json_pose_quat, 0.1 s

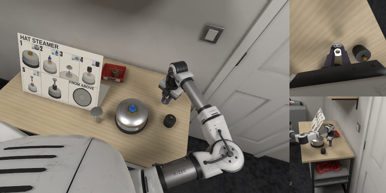R 738 -22 877, 0 0 -100, -29 -96 0, 21. Base. Camera 223 -55 1548, 57 17 -81, 44 -89 12
{"arm": {"position": [0.738, -0.022, 0.877], "rotation": [0.001, 0.989, -0.149, 0.003], "gripper": 0.021}, "base": [0.000, 0.000, 0.000]}

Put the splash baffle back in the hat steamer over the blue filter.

{"arm": {"position": [0.727, -0.014, 0.927], "rotation": [0.002, 0.989, -0.150, 0.002], "gripper": 0.008}}
